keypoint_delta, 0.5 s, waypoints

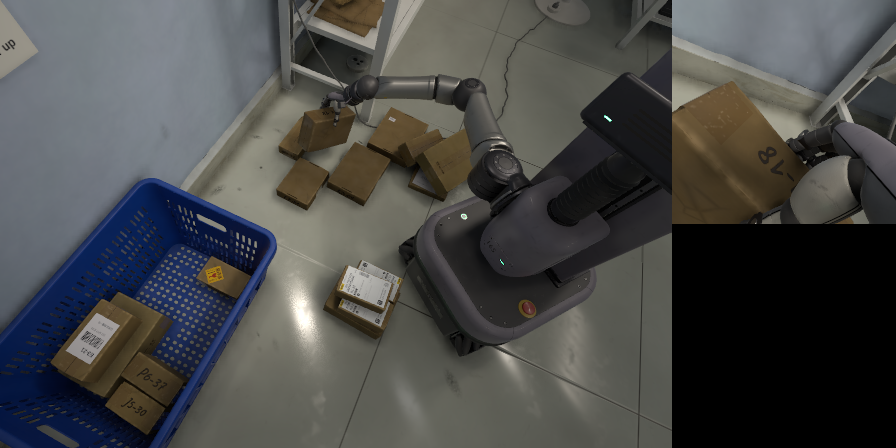R 63 909 877, -22 95 -21, -58 4 81, 63, tips 13 1 106, 18 77 107, 3 75 105, -11 76 102. Base. Camera 1104, 9 89 45, 100 -10 0

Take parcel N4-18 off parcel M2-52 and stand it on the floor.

R497502482533518571515501510t501528499i500489501m500488498r500494500 B500500500
